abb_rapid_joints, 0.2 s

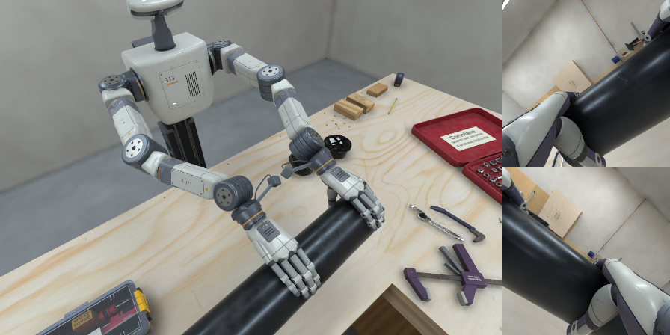R joints 81 10 -63 36 34 -38 34, 892 -147 214, 47 2 -88, 88 3 47, 96, tips 15 -12 122, 21 112 119, 4 111 123, -13 112 119, -28 109 99. L joints 91 1 -99 29 49 -36 57, 886 63 214, 47 1 -88, -88 -1 -47, 96, tips 15 12 122, 21 -113 119, 4 -112 123, -12 -112 119, -28 -105 102. Torso joints 749. Base. Camera 1048 -344 801, -58 39 -71, 61 79 -6
T_ROB_R: MoveAbsJ [81.3,10.4,-63.2,35.8,34.1,-37.7,33.7], vmax, fine, tool0;
T_ROB_R: g_MoveTo 96.0;
T_ROB_R: Set_thumb [15.2,-12.3,122.2];
T_ROB_R: Set_index [20.9,112.2,119.5];
T_ROB_R: Set_middle [4.0,111.4,123.4];
T_ROB_R: Set_ring [-12.5,111.7,119.1];
T_ROB_R: Set_little [-28.3,109.3,98.6];
T_ROB_L: MoveAbsJ [91.3,0.6,-99.2,29.2,49.1,-35.6,56.8], vmax, fine, tool0;
T_ROB_L: g_MoveTo 96.0;
T_ROB_L: Set_thumb [15.3,11.9,122.2];
T_ROB_L: Set_index [21.1,-112.9,119.2];
T_ROB_L: Set_middle [3.8,-111.8,122.7];
T_ROB_L: Set_ring [-12.3,-112.0,118.8];
T_ROB_L: Set_little [-28.4,-105.3,101.7];
Set_torso [748.8];
Set_base [0.0,0.0,0.0];

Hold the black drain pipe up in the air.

T_ROB_R: MoveAbsJ [81.6,10.8,-63.9,36.8,34.0,-38.5,34.9], vmax, fine, tool0;
T_ROB_R: g_MoveTo 93.9;
T_ROB_R: Set_thumb [12.3,18.8,124.2];
T_ROB_R: Set_index [20.1,96.1,123.8];
T_ROB_R: Set_middle [4.8,93.4,125.8];
T_ROB_R: Set_ring [-11.6,99.7,122.1];
T_ROB_R: Set_little [-28.4,108.3,98.7];
T_ROB_L: MoveAbsJ [91.9,0.8,-101.0,30.1,49.2,-35.9,59.1], vmax, fine, tool0;
T_ROB_L: g_MoveTo 93.9;
T_ROB_L: Set_thumb [16.0,-14.3,124.2];
T_ROB_L: Set_index [20.3,-91.8,125.0];
T_ROB_L: Set_middle [3.3,-93.0,124.7];
T_ROB_L: Set_ring [-11.5,-100.3,121.8];
T_ROB_L: Set_little [-28.2,-104.9,101.3];
Set_torso [772.1];
Set_base [0.0,0.2,0.0];
